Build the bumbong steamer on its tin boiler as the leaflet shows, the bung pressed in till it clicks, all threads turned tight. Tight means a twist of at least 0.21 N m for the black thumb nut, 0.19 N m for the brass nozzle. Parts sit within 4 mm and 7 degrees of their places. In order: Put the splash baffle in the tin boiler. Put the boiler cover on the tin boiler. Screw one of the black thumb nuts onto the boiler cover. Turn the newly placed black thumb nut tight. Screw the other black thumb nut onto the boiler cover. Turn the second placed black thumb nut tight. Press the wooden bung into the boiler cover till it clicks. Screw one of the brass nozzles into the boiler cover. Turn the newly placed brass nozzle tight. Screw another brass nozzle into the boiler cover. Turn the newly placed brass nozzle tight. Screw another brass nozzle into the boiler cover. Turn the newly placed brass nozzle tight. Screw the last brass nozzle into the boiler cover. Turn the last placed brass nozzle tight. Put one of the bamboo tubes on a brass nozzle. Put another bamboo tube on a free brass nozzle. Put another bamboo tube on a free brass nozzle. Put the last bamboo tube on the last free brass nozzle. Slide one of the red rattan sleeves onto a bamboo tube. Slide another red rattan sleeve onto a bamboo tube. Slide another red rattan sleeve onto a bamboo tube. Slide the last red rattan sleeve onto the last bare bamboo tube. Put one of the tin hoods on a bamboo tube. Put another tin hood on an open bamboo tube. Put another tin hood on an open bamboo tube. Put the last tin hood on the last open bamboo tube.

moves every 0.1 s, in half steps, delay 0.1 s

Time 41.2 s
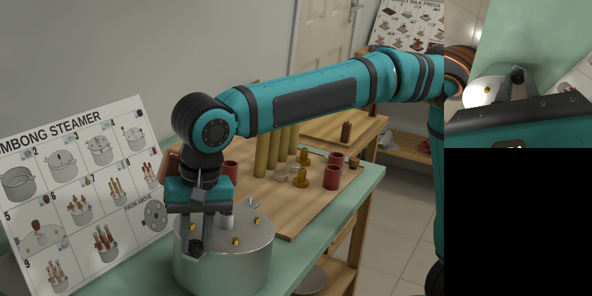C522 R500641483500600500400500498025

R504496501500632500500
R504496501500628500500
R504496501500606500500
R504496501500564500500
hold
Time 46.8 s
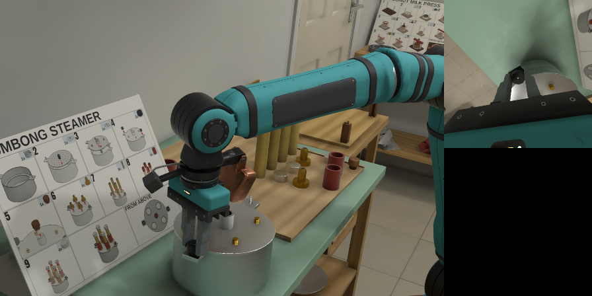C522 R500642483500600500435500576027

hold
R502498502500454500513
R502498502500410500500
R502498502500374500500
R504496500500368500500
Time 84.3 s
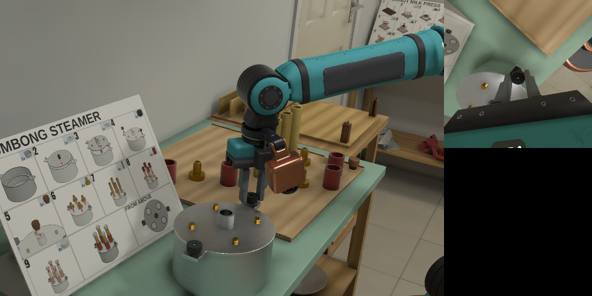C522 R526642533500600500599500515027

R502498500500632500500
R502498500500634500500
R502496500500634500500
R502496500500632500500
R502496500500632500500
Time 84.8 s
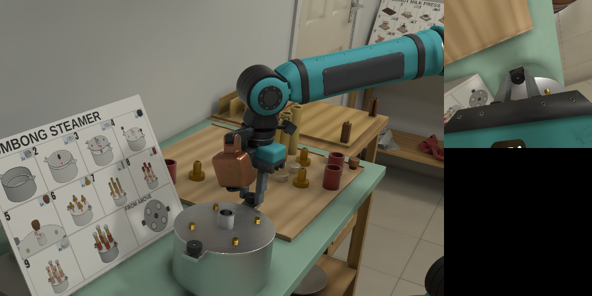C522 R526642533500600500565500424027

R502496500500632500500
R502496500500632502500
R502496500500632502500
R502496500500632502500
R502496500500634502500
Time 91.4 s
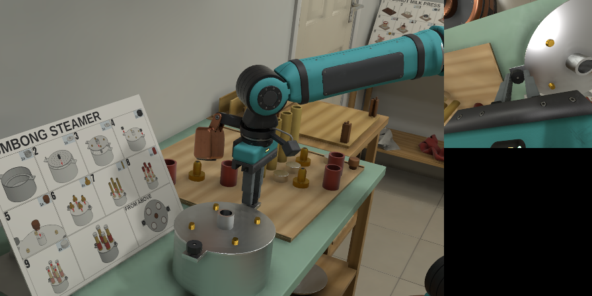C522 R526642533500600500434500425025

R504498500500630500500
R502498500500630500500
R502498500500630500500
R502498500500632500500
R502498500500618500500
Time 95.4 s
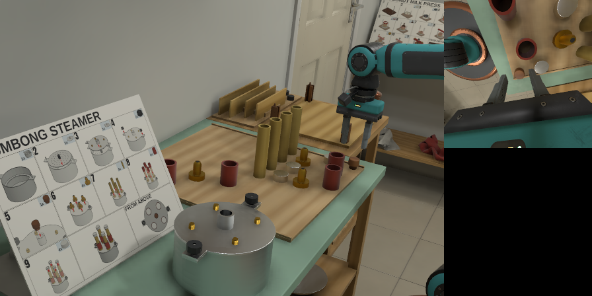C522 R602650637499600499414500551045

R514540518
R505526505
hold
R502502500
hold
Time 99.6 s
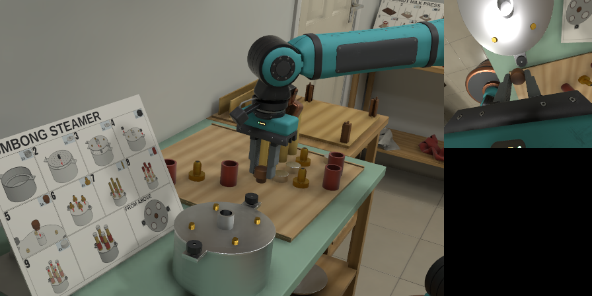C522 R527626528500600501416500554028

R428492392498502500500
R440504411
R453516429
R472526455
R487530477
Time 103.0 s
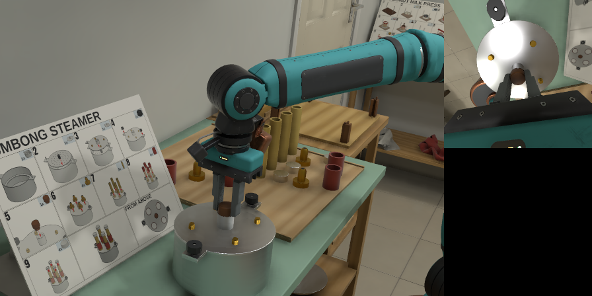C522 R513636508501600501416500555028

R502496500498500502516
R502494500498500502507
R502478500498498502500
R502460504500496500500
R499452522500490500500
R496458547500482500500
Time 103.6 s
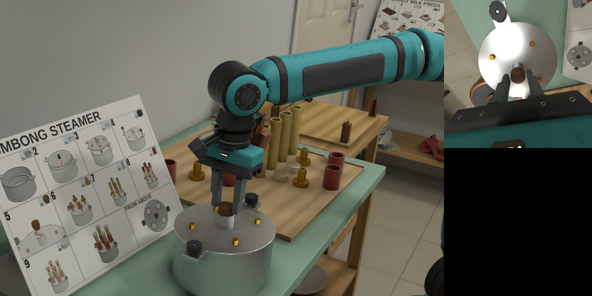C522 R513632509500600500415500553035

R488476584500468500500
R484494615500454500500
R479512638500438500500
R476520648500426500500
R477524652500416502500
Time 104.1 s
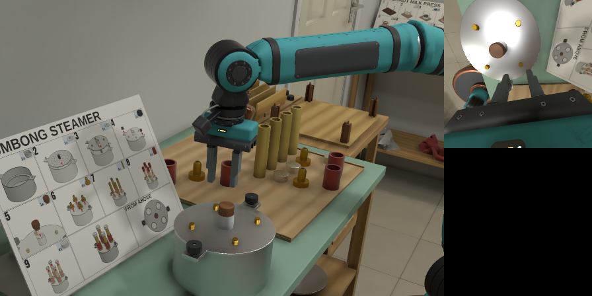C522 R509629530500600499403500524035

R475524654502412502500
R475524654502408502500
R475526656502406502500
R477526656500406502500
R477526656500408502500
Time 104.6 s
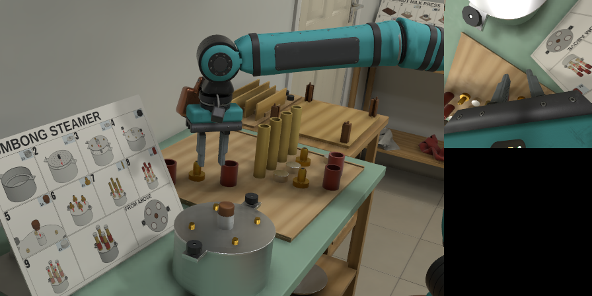C522 R504636564500600499410500456035

R477524654502414502500
R474526650502420502500
R477528638502434502500
R481534621502446500500
R488542594502462500500
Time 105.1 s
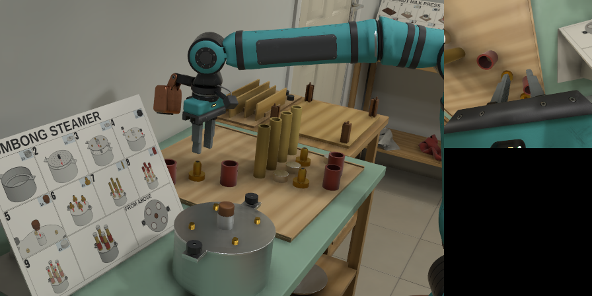C522 R498642596500600499451499413035

R490548568502476500500
R497544537500488502500
R500536516
R502522504
R502510500502500500500
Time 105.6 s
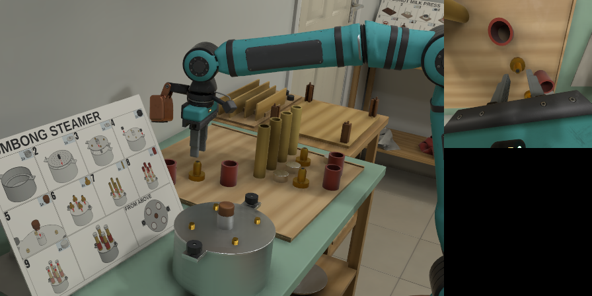C522 R497651608500600499465499406035

hold
hold
hold
R502508502
R502522502
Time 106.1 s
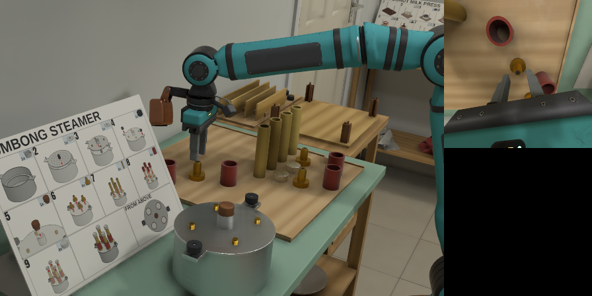C522 R497652608500600500465500406035

R502534502
R502534500
R504526500
R504516500
R504508501
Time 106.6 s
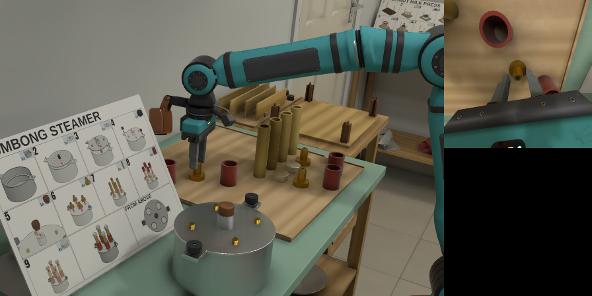C522 R497659608501600500465500406035

R502502502500500502465
hold
R502498500
hold
R502494500
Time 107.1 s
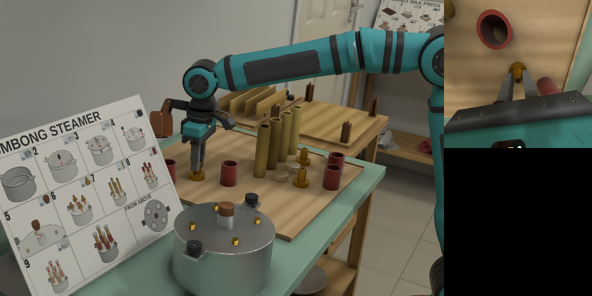C522 R497660608500600500465500406020

R502474500500494500500
R503448496500484500500
R505412479500460500500
R511392456498438500500
R515386426498414500500
R522396403500400500500
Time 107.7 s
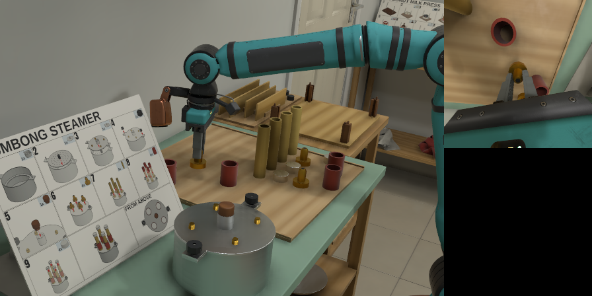C522 R497646603500600500491500400020

R526414384500388500500
R525432378500384500500
R525448378498382498500
R526458382498380498500
R526464384498380498500
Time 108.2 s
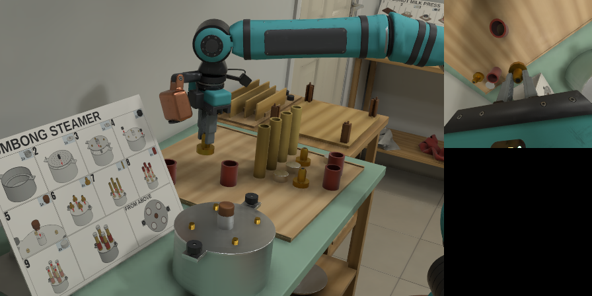C522 R502629578500600501570501429020

R524466386498380498500
R524466386500382500500
R524470386500382500500
R526472384500382500500
R526476384498382498500
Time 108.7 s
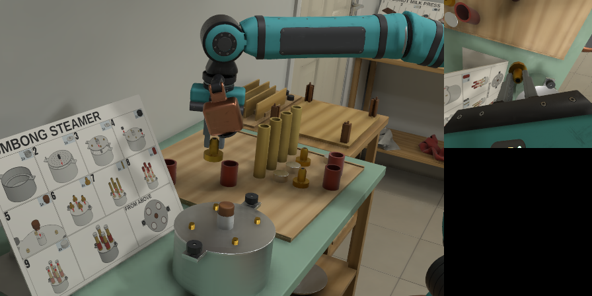C522 R507622552499600501599500513020

R523480380498380498500
R525484376500380498500
R526488370500380500500
R528490366500382500500
R529496361498386498500
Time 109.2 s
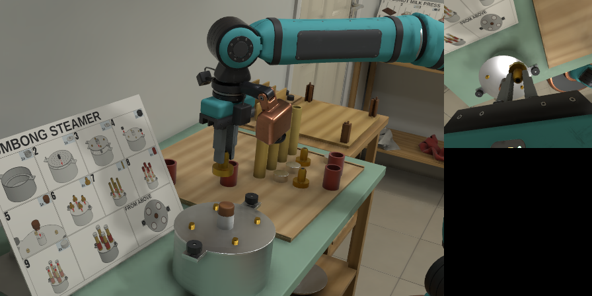C522 R512619525500600501550499587020

R529504359500394498500
R526518370500410500500
R523532390498428500500
R517546425498452500500
R513556458498472500500
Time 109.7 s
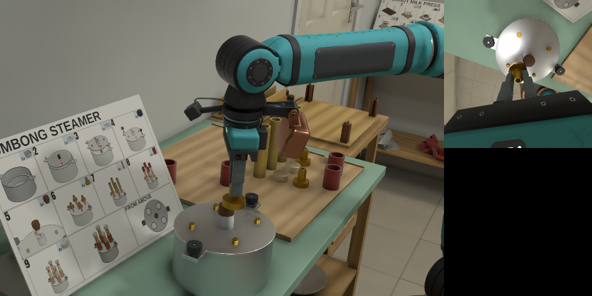C522 R517623496500600501480499598020

R508554483500488500500
R505540493
R504522500
hold
hold
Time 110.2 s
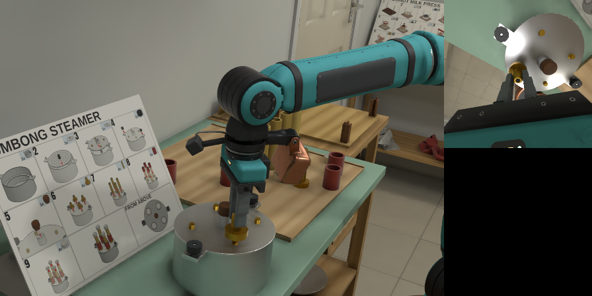C522 R518633493500600501472500596020

R502496500
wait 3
R502496502
hold
hold
R502498502
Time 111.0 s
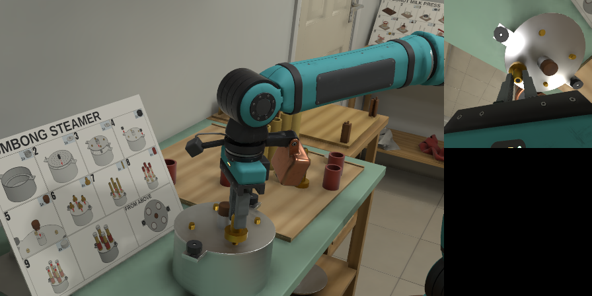C522 R518633493500600501472500596020

R502502502
R502506502
R504508500
R504508500
R504506500498506500500
R502502502498544500500
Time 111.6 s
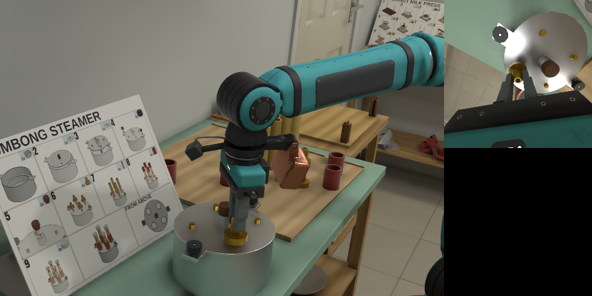C522 R518635493500600501472500596020

R502500502500586500500
R502498502500620500500
R502498502500630500500
R502498502500630500500
R502498502500630500500
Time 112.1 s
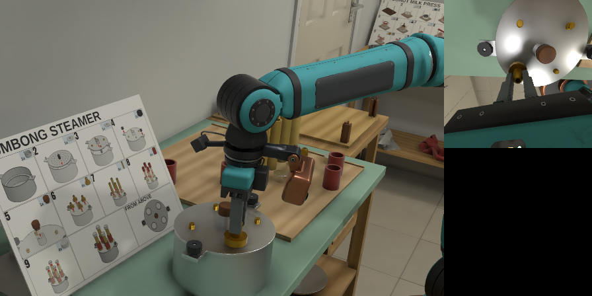C522 R518635492500600500543500591020

R502498502500630500500
R502498502500632500500
R502498502500630500500
R502498502500630500500
R502498502500630500500
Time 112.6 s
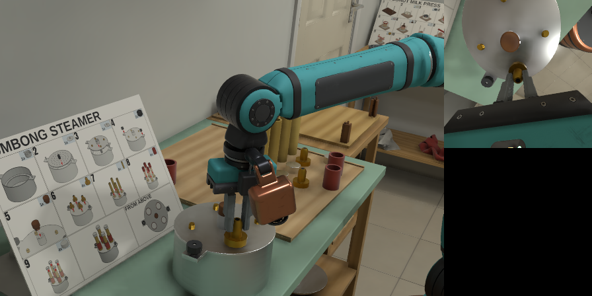C522 R518635492500600500599500513020

R502498502500632500500
R502498502500632500500
R502498502500630500500
R504498501500630500500
R504498501500630500500
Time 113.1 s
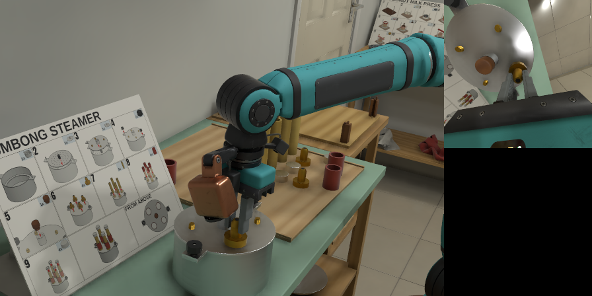C522 R518635492500600500564500423020

R504498501500630500500
R504498501500630500500
R504498501500630500500
R504498501500630500500
R504498501500630500500
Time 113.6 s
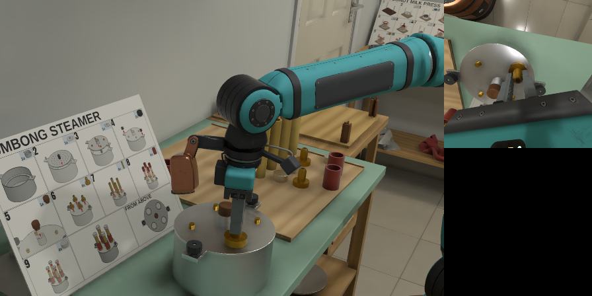C522 R518635493500600500469500405020

R504498501500632500500
R502498502500632500500
R502498502500630500500
R502498502500630500500
R502498502500630500500
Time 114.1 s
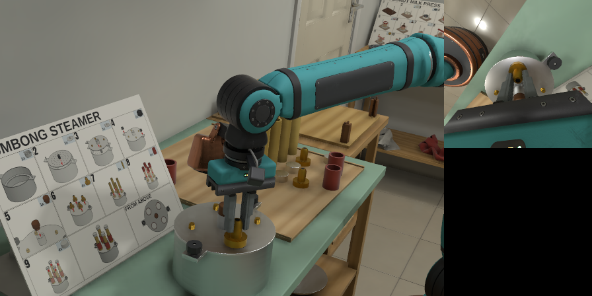C522 R518635493500600500403500475020

R502498500500630500500
R502498500500630500500
R502498500500616500500
R502498502500586500500
R502498502500550500500
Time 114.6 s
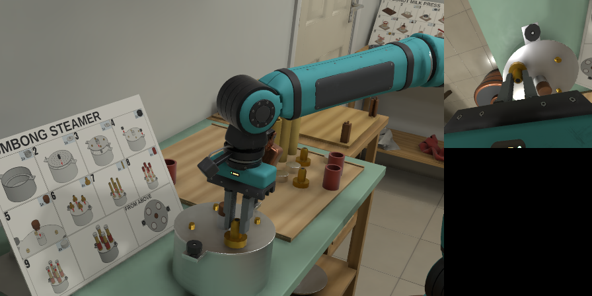C522 R518636493500600500424500565020

hold
hold
hold
R502498502500454500515
R502498502500410500500
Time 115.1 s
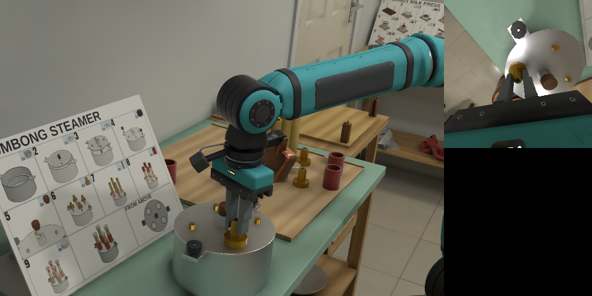C522 R518636493500600500435500576020

R502498502500374500500
R502498500500368500500
R504496500500368500500
R504496500500368500500
R504496500498368500500
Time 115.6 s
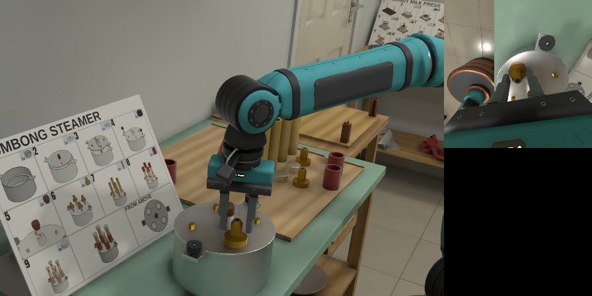C522 R518636493501600500400501493035

R502496500498368502500
R502498502498368502500
R502498502500368502500
R504498501500368500500
R502496500500368500500
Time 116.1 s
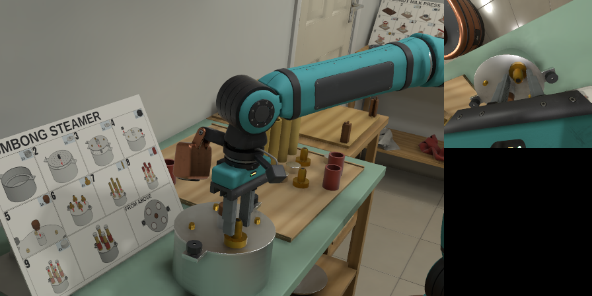C522 R518636493500600500454500411035

R502496500500368500500
R502496502500368500500
R504498501498368500500
R504498501498368500500
R502496502498368500500
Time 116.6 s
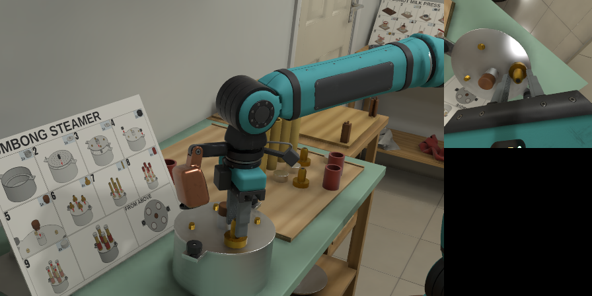C522 R518636493500600500552500415035

R502496500500368500500
R502498500500368500500
R502498500500368500500
R502498502500368500500
R502496502500372500500
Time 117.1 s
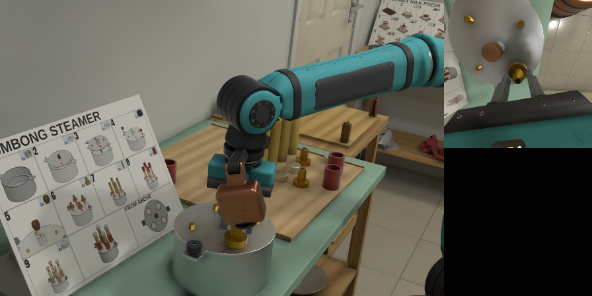C522 R518636493500600500600500500035

R502496502500390500500
R502496500500424500465
R502498500500496500500
R502498500500568500500
R504498501500616500500
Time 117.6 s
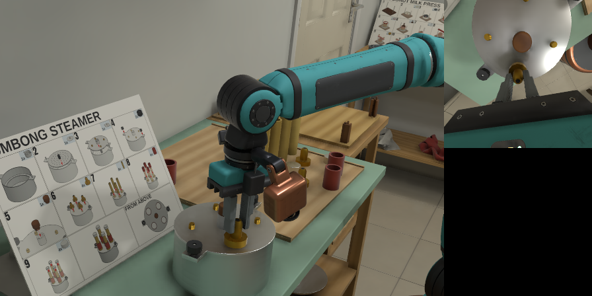C522 R518636493500600500586500551020

R504498501500632500500
R502498500500632500500
R502498500500632500500
R502498500500632500500
R502498500500632500500
